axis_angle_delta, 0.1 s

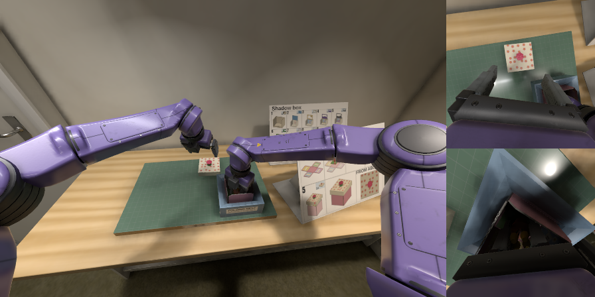R 474 -143 47, 0 0 -100, -77 -64 0, 35. L 600 -31 178, 40 -19 -90, -43 -91 0, 94. Base. Camera 136 -17 538, 78 -16 -61, -20 -98 0

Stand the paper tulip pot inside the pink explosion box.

right position: -0.1 0.0 0.1; gripper: 3.2
left position: 2.3 -0.7 0.2; rotation: -0.40 -0.79 0.46 1.6
base: 0.0 0.0 0.0
